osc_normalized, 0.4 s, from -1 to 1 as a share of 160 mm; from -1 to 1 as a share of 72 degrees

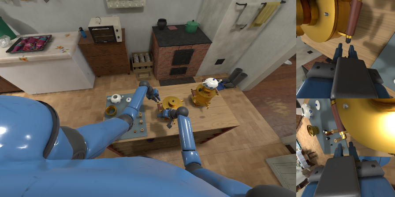R 477 15 164, 13 57 -81, 21 -81 -54, 22. L 625 67 164, 13 -48 -87, -33 80 -50, 23. Base. Head 14 56. Camera 99 18 945, 55 14 -83, 25 -97 0

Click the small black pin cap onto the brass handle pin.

[0.024, -0.017, -0.007, -0.185, 0.050, 0.114, 0.52, 0.000, 0.000, 0.000, 0.000, 0.000, 0.000, 0.52, 0.000, 0.000, 0.000, 0.000, 0.000]
